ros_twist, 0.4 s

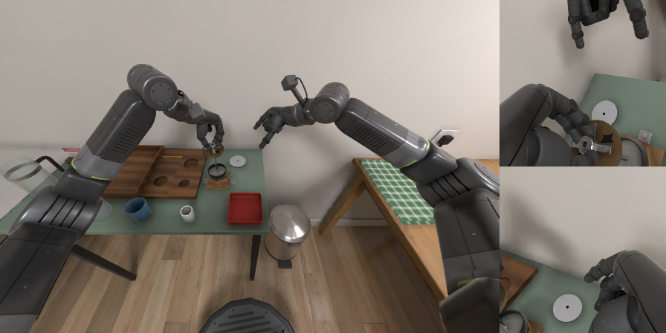R 579 -116 192, -1 61 -79, 100 1 0, 61, tips 15 -5 124, 15 98 125, 6 44 74, -10 40 66, -22 39 59. L 565 36 179, 0 0 -100, -69 72 0, 13, tips 15 -33 124, 23 -61 125, 6 -62 125, -10 -40 59, -21 -40 54. Base. Camera 139 -14 501, 69 -12 -71, -15 -99 2

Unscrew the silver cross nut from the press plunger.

right_twist: {linear: {x: 0.000, y: 0.000, z: 0.000}, angular: {x: 0.00, y: 0.00, z: 0.00}}
right_gripper: {position: 0.061}
right_thumb: {thumb_x: 0.000, thumb_y: 0.000, thumb_z: 0.000}
right_index: {index_x: 0.000, index_y: 0.000, index_z: 0.000}
right_middle: {middle_x: 0.000, middle_y: 0.000, middle_z: 0.000}
right_ring: {ring_x: 0.000, ring_y: 0.000, ring_z: 0.000}
right_little: {little_x: 0.000, little_y: 0.000, little_z: 0.000}
left_twist: {linear: {x: 0.000, y: -0.003, z: 0.010}, angular: {x: -0.01, y: 0.00, z: 0.83}}
left_gripper: {position: 0.000}
left_thumb: {thumb_x: 0.000, thumb_y: 0.000, thumb_z: 0.000}
left_index: {index_x: 0.000, index_y: 0.000, index_z: 0.000}
left_middle: {middle_x: 0.000, middle_y: 0.000, middle_z: 0.000}
left_ring: {ring_x: 0.000, ring_y: -0.002, ring_z: -0.003}
left_little: {little_x: -0.002, little_y: -0.004, little_z: -0.007}
cmd_vel: {linear: {x: 0.000, y: 0.000}, angular: {z: 0.000}}
